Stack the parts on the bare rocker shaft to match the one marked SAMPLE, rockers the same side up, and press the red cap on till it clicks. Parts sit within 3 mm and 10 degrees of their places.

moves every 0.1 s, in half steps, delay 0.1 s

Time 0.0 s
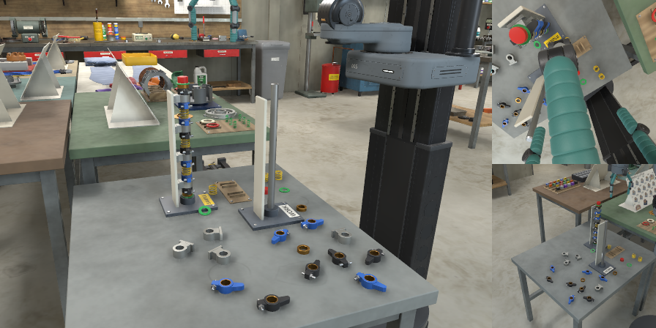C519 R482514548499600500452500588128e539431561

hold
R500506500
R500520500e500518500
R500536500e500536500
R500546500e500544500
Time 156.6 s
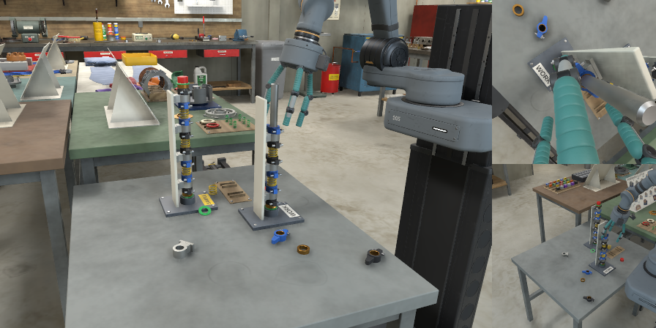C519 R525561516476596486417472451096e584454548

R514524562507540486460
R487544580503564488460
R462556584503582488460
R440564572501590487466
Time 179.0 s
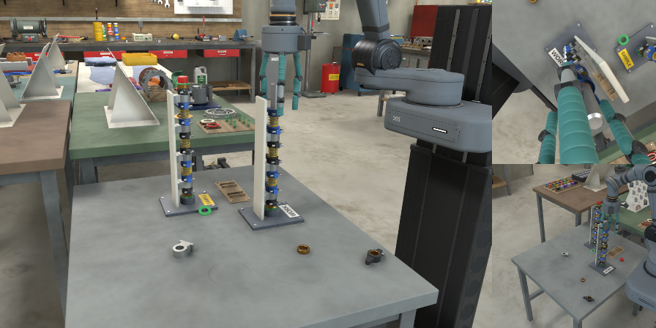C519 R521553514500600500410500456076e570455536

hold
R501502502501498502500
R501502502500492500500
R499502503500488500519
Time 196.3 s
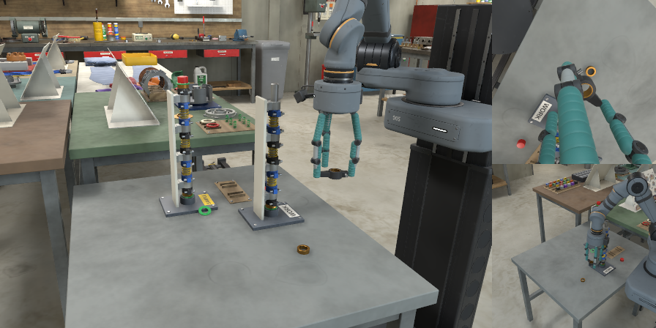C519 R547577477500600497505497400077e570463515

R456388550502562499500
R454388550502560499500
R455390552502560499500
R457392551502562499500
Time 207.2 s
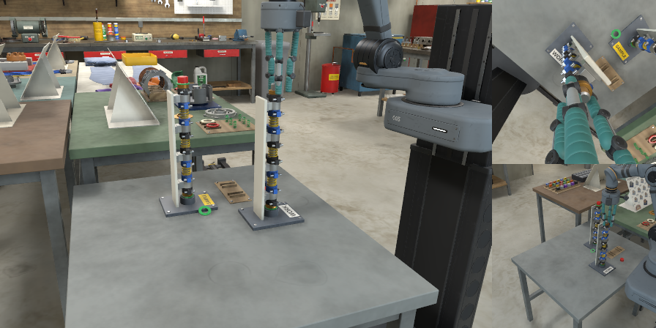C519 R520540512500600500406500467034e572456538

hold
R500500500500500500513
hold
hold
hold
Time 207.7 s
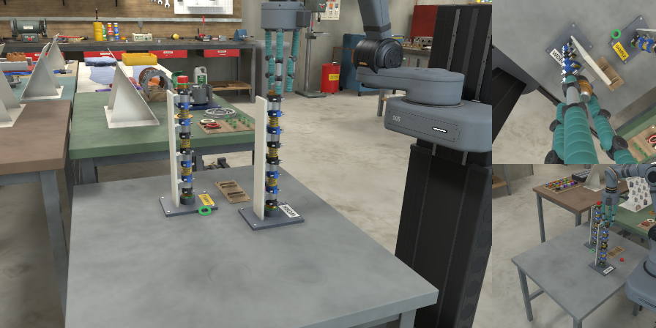C519 R520540512500600500406500467039e572456538

R500496500
R500472500
R497446499500502500500
R486444493500512500500
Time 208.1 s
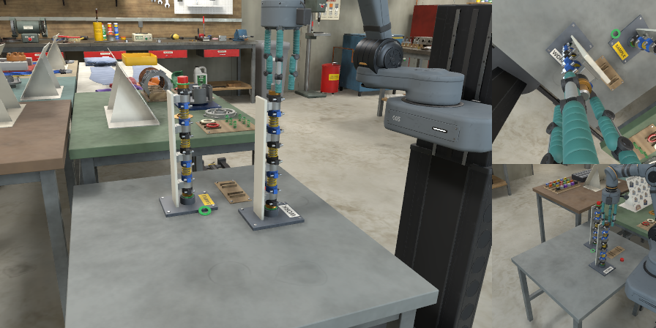C519 R520537512500600500406500467047e573455538

R467456484500524500509
R438484472500542500500
R412512464500560500500
R402546464500570500500
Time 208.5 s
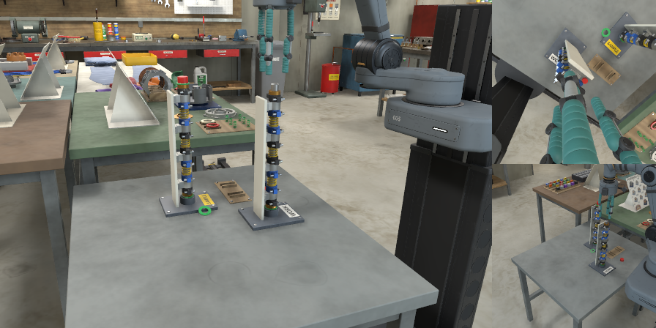C519 R513528509499600499401499485054e567457534

R401574473501570502500
R410594484502568504500
R422608490502564504500
R435618495500558504500e439560489
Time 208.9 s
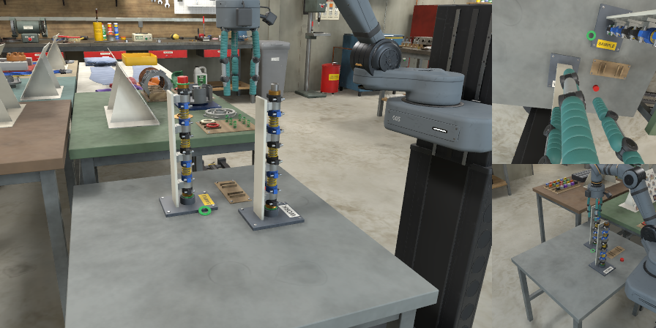C519 R492542503500600500407500536056e547466524

R444624502500554504500
R453626512499550503500
R459628516497544503500
R466630521497540503500
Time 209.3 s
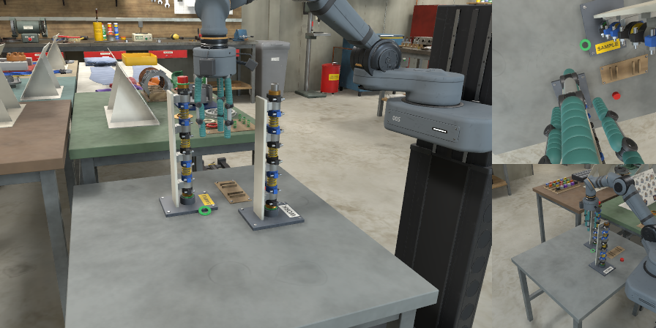C519 R480569503501600501430500571056e533481521

R473630527499538503500
R477626527499536503500
R481620526499532503500
R487600525499526503500e479570518
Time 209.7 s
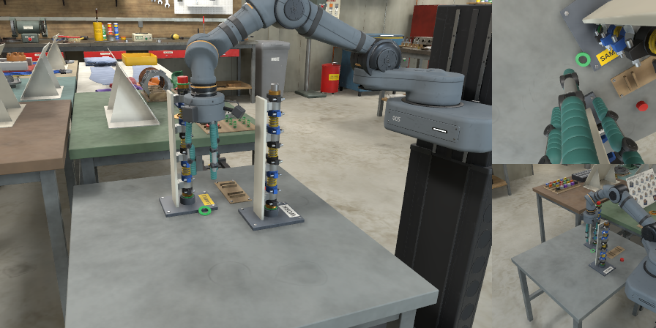C519 R473597508501600500453500588056e523497522

R492576521499520503500e487556516
R497544512499512503500
hold
R500502500
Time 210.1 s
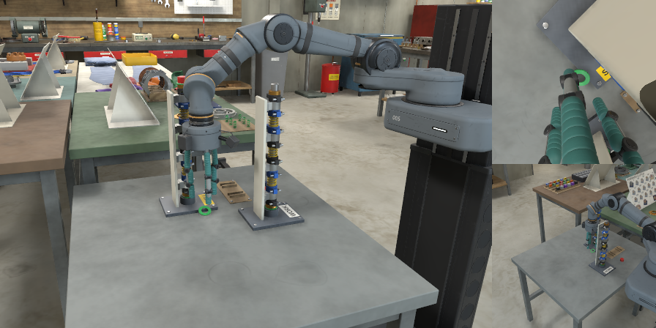C519 R471614512501600500467501594056e519509525

hold
hold
hold
R502522499501500502497
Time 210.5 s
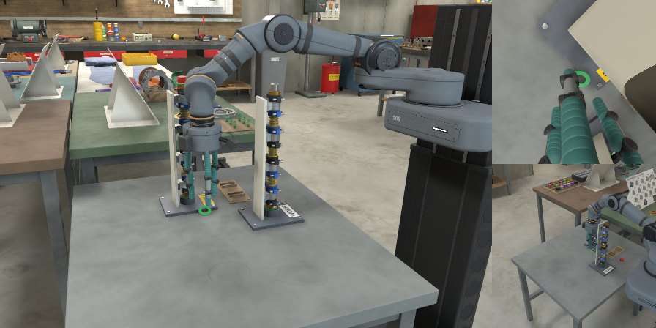C519 R471614512500600500467500594056e519509525

R504542500
R504548500
R502540499
R500528500
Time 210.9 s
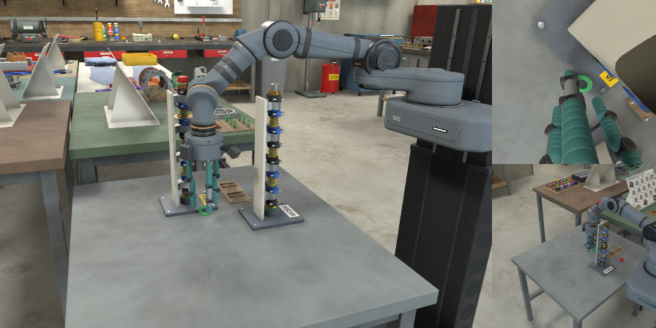C519 R472621512500600500467500594053e519513524

R498516501500500500487
R499508503
R500504504
hold
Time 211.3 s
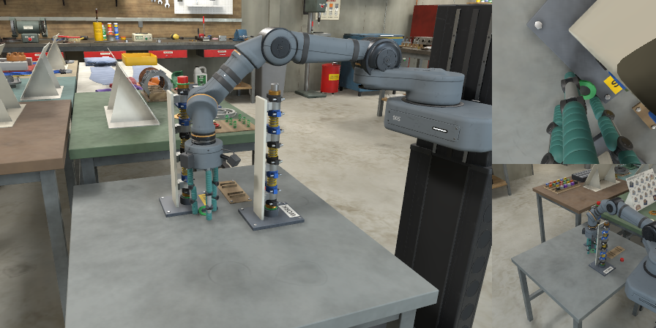C519 R472625513500600500467500594043e518517524

R499500503
hold
hold
R500468500500500500493
R505430496
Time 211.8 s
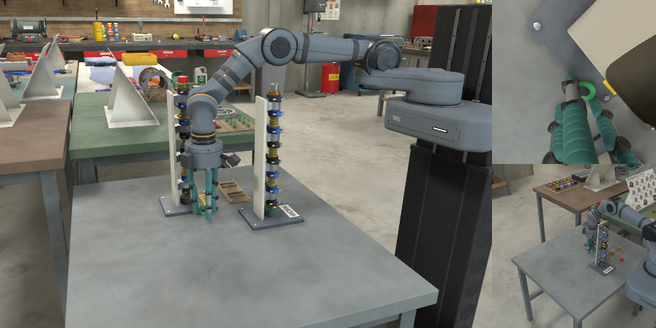C519 R472625513500600500467500594042e518517524

R518400481498506501500
R530386469497510499500
R537378464498510496504
R541376463498512496500
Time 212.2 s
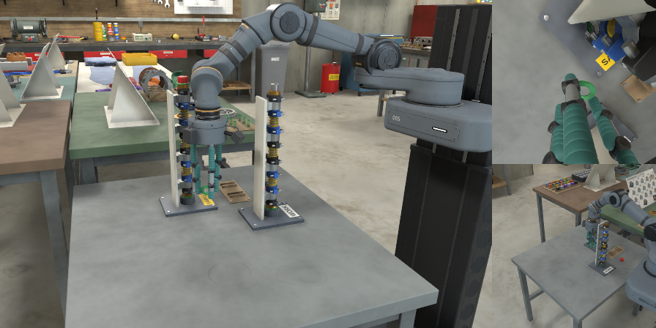C519 R475605510498600499471501596042e523499524

R540376467496512495500e550422500
R540372476493508494500e550432511
R534370492489506494500
R528370503487504495500
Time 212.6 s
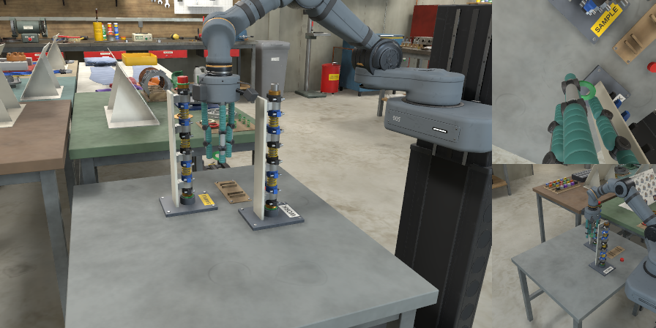C519 R484577503499600496478504597042e535481525

R524370516484500494500
R524372525484498494500
R532382530484498494500
R545396528484500494500
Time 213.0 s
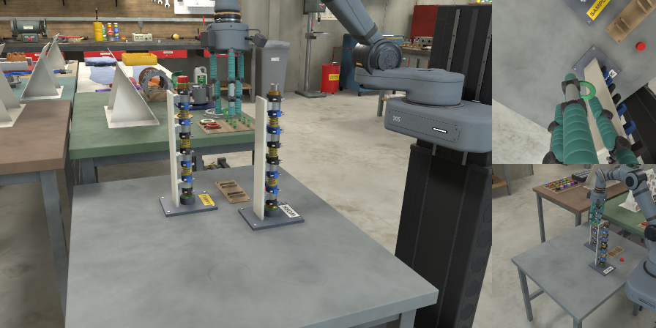C519 R489549506502599484479516596042e545469533

R567420523482502495500
R585446520480504493500
R585472511480506493500
R571492502484506494500
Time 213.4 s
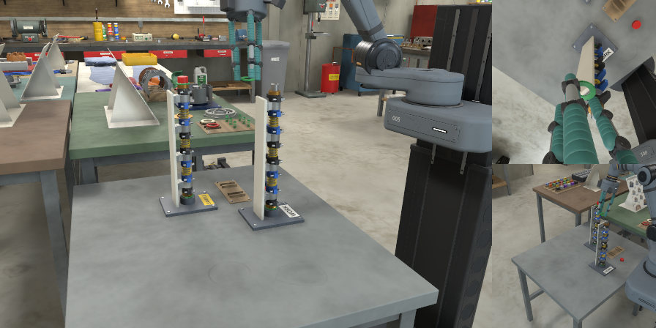C519 R503531512504596471481529594042e559460542

R540500498491502495500
hold
hold
R499500498499500498500
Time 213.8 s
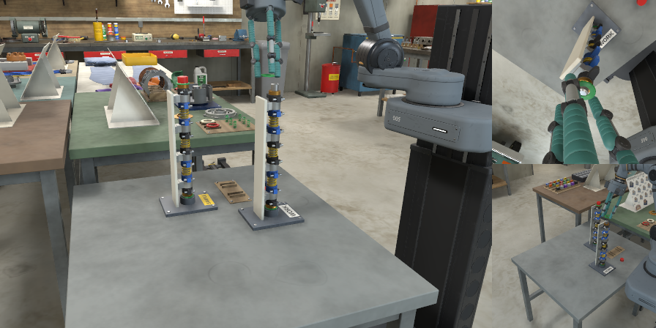C519 R513530512505593464484537592042e567457546

hold
R500500500
hold
hold
hold
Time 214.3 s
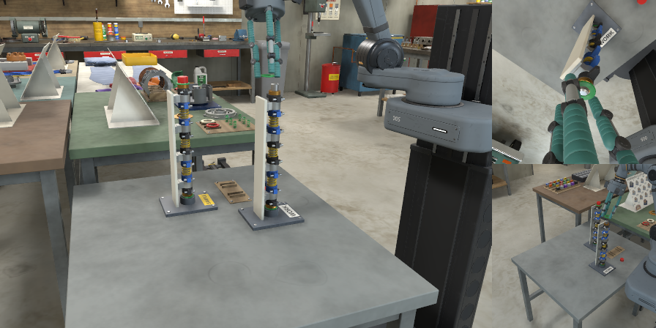C519 R513530512506593464484537592042e567457546

hold
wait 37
R513506490
R525510483
R523510483
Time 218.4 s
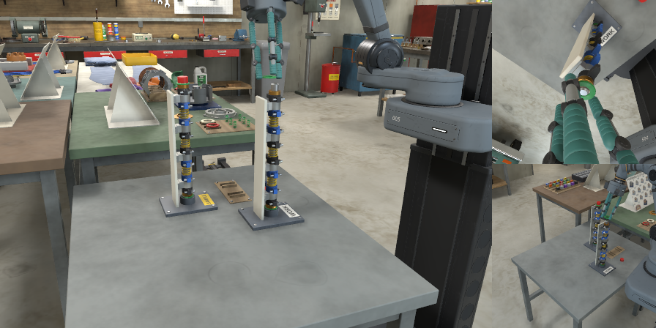C519 R515531511506593463484537592042e568457546

R515508489
R507512495e502502506
R501514497
R500522500
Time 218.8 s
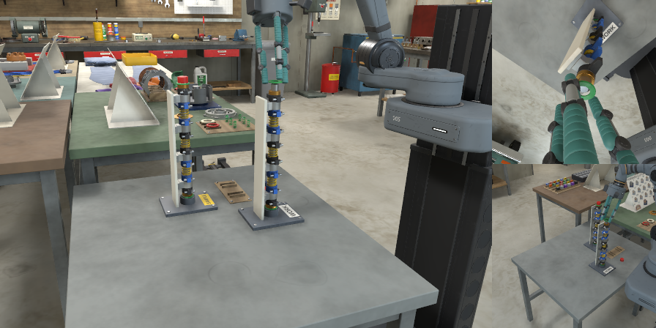C519 R518533509506593464484537592042e570456546

R500528500
R500520500
hold
hold
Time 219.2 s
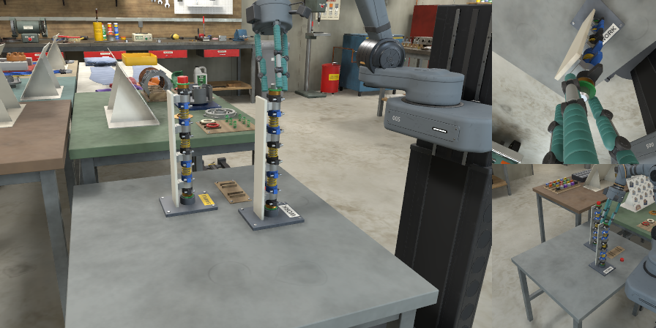C519 R518538508506593463484537592042e570457546

hold
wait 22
R500500500500500500512
hold
hold
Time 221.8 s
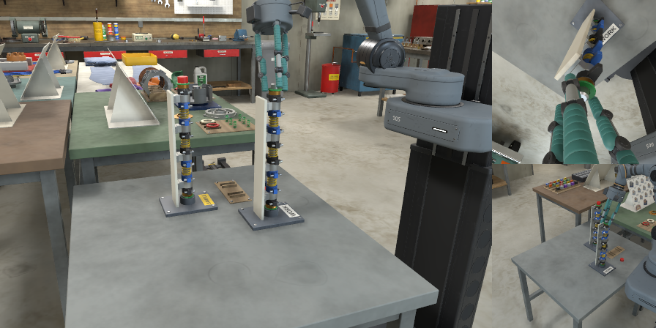C519 R518537509506593464484537592043e570457546

hold
R500498500
R500478504
R498454512
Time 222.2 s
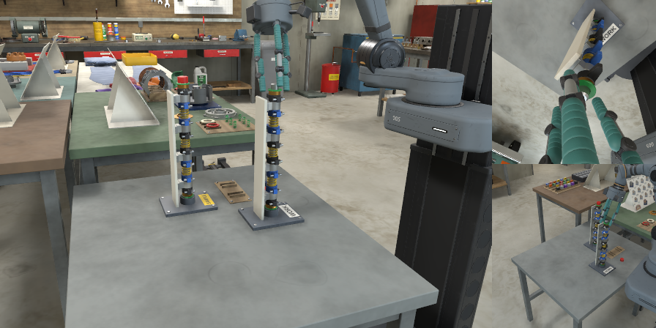C519 R518537509506593464484537592054e570457546

R503450523
R508464534503498501494
R515496550507492501500
R521530565509490500500
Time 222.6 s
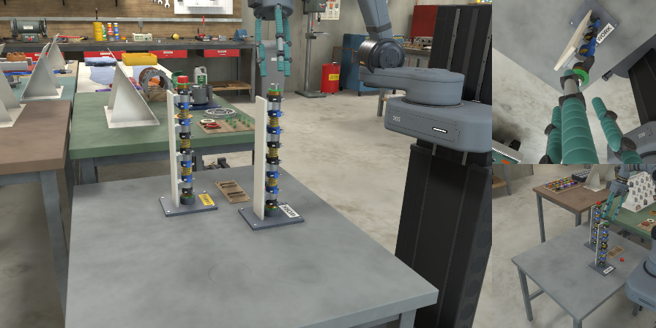C519 R518528513505593464484536592052e572456548

R519562568511490500500
R512584562512492502500
R500602550514494503500
R489612540515496504500
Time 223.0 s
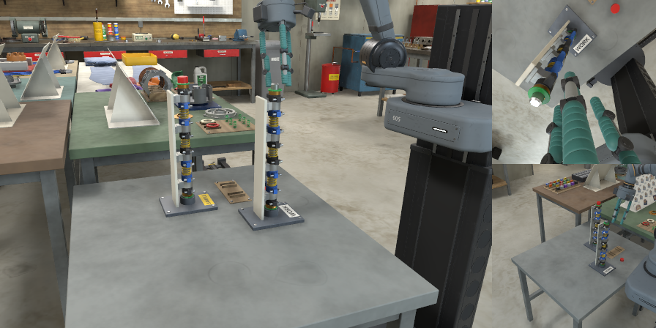C519 R522540528507596472477529593048e574456552

R483618531515498504500
R481618528515502504500
R482618529516502506500e447536499
R486618532516502506500
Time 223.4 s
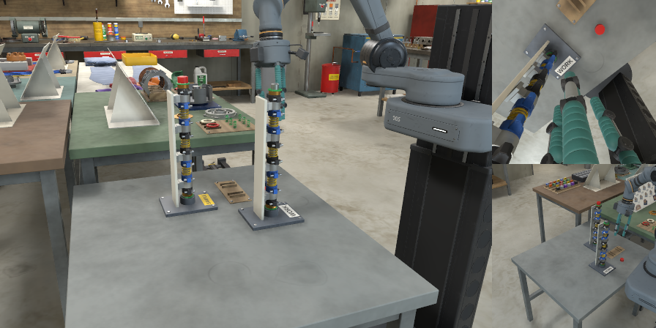C519 R519566535505598482475518595048e563461552

R491616534513502505500
R490616533513502505500
R492614532513502505500
R496606532511500506500
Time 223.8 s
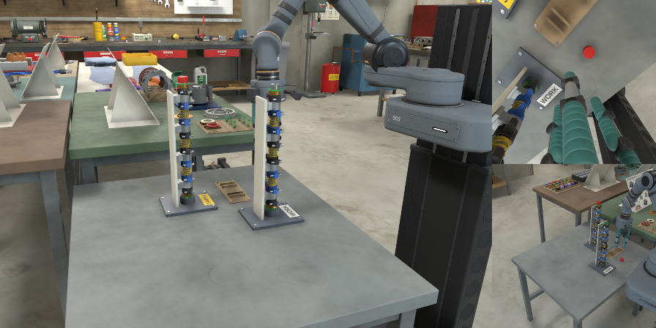C519 R516593543503600493476508597048e549472551

R499588529509500505500
R499566522506500504500
R497538512
hold
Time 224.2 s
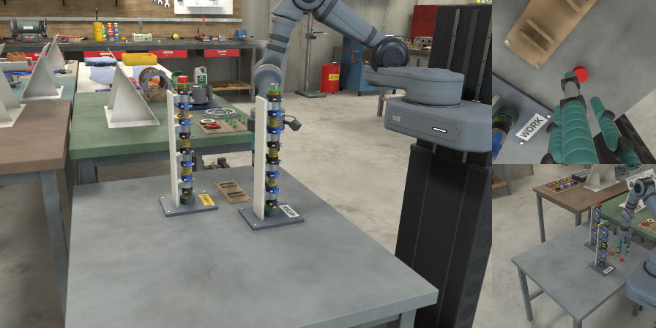C519 R516613549501600499476501597048e539485551

R501500502
hold
R500502500
R500516500
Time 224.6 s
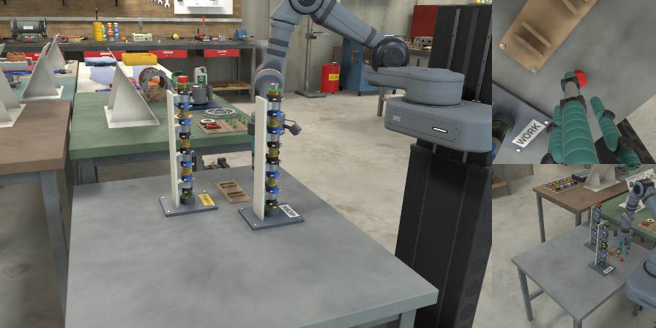C519 R516614550500600499476501597048e538486552

R501536502
R501544502
R501540502501500502500
R500530500
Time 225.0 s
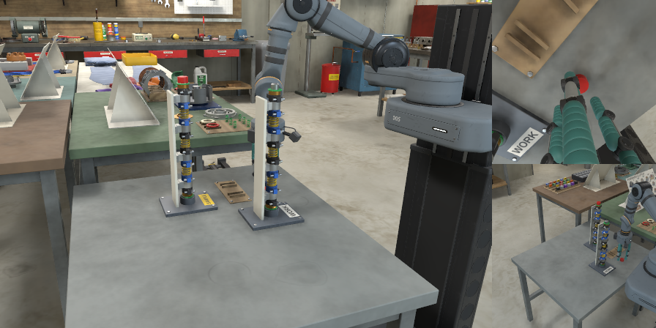C519 R516621550500600500475501597048e535491552

R502518499500500500483
R500508500
hold
hold
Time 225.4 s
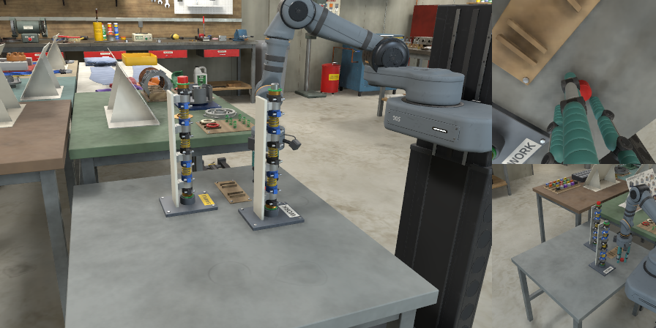C519 R516626550500600500476500597043e533495551

hold
hold
R500498500500500500493
R500474500
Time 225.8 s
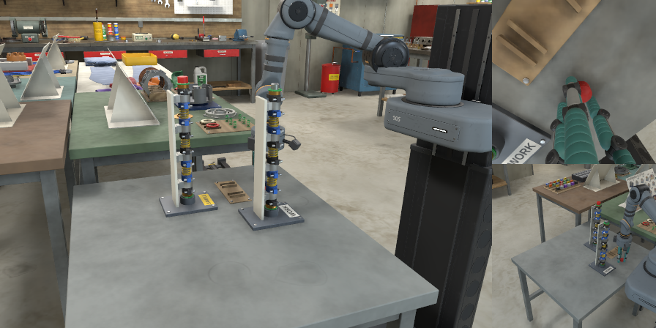C519 R516626550500600500476500597033e533495551

R501442497
R506410489
R509388476500502500504e567410489
R514378466499504498500
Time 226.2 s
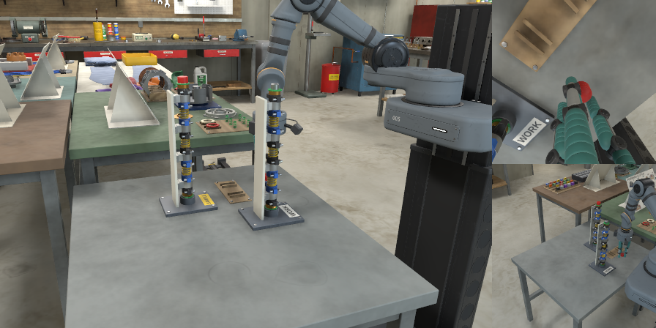C519 R517610548499600500476500597033e538485551

R517376460498506496500
R517378453498506496500
R518380451498504496500
R519378453499504498500
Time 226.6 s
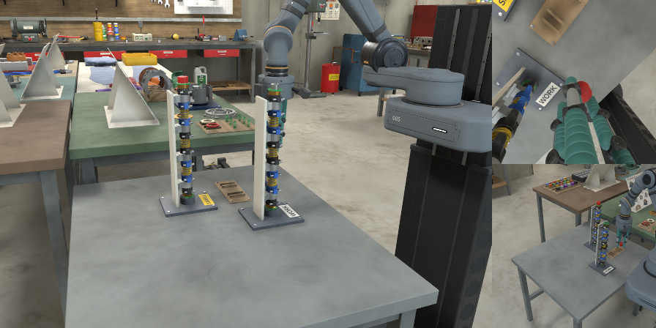C519 R520583539499600499480501598033e556466547

R517378453
R515378454501502497500
R514378457
R512380458
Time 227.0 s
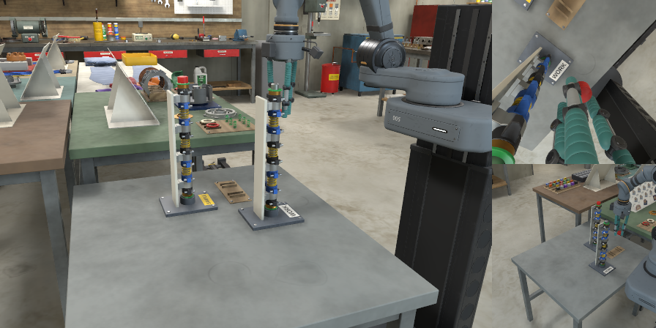C519 R524555529498600499481501598033e574456545

R509386455501502497500
R491406449
R471432443
R457464445503502497500
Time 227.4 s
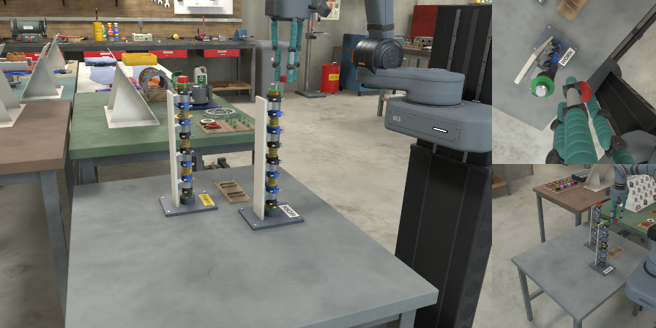C519 R525532519499600499482501598033e581453542

R452488453
R466500471
R484502489501502502500
hold
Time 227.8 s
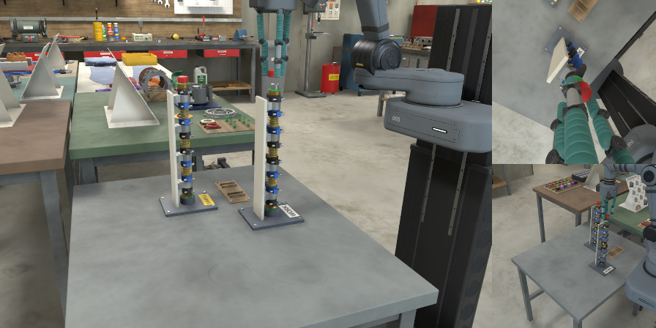C519 R516530510501600500483500599033e570455534

hold
R500500500
hold
hold
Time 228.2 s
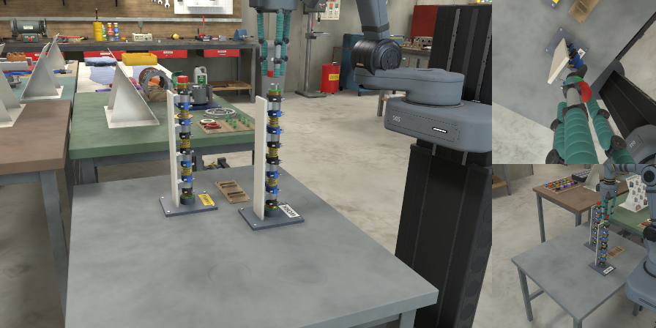C519 R516529511500600500484500599033e570455534

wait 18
R504504494500500500490
R508510488
R508512488
R505510491
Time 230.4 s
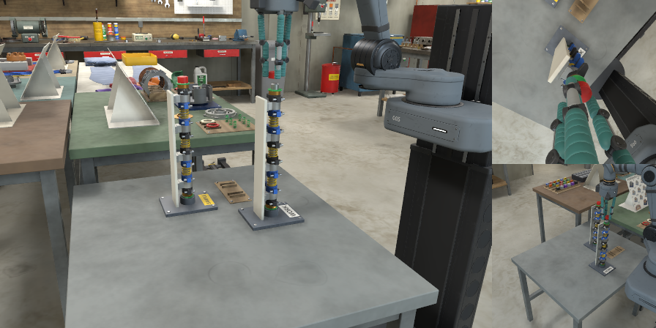C519 R517530509500600500484500599033e571455534

R503510497
R500512500
R500510500
R500508500
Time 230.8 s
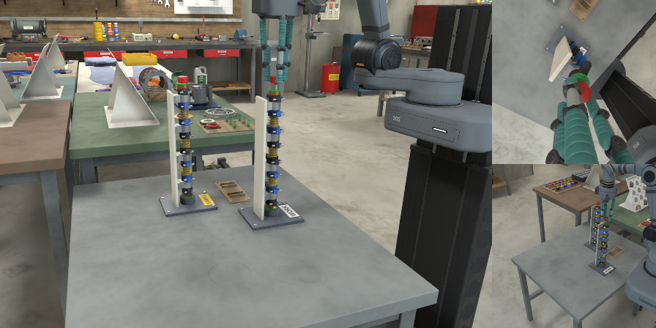C519 R518533508500600500484500599032e571455534

R500506500
R500508500
R500510500
R500510500
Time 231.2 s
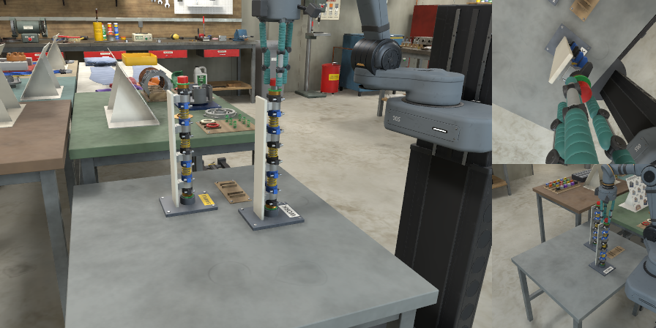C519 R518535508500600500484500599032e571455534

R500510500e498504510
R500512500e498504510
R500518500e499502503
R502522499
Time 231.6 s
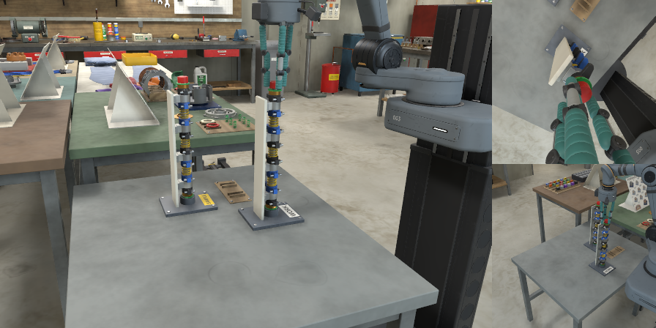C519 R518536508499600500483499599032e570456534

hold
hold
R503514501498500496500
R503506501
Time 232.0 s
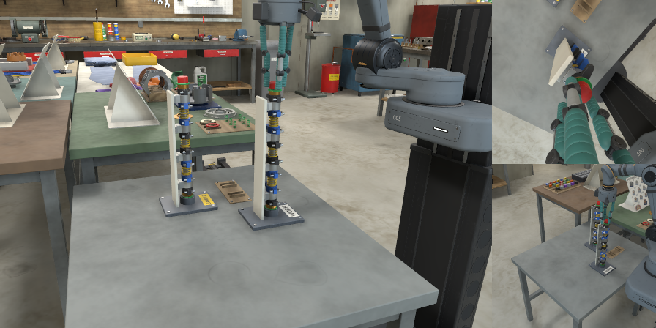C519 R518536508498600501483499599032e570456534

R502500499
R502494499
hold
hold
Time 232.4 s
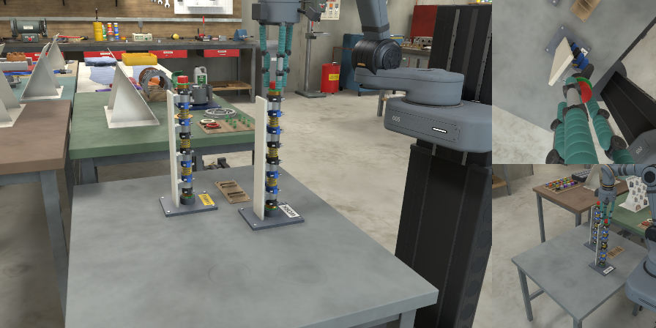C519 R518536508499600500483500599032e570456535

hold
hold
R502496499
R502500499500500500516
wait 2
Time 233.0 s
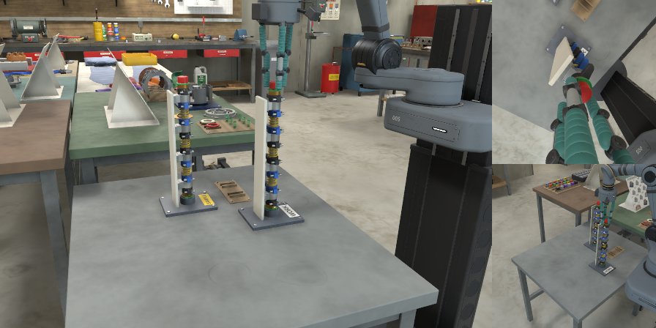C519 R518536508499600500483500599032e570456535

hold
R499502503
hold
R500496500
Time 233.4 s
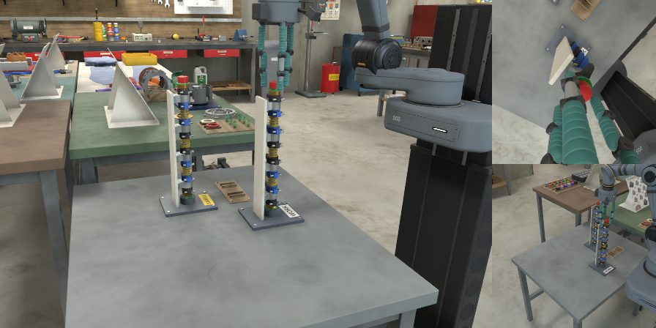C519 R518536508500600500483500599048e570456535

R500476500
R502454499
R506442499
R514438503500500500516
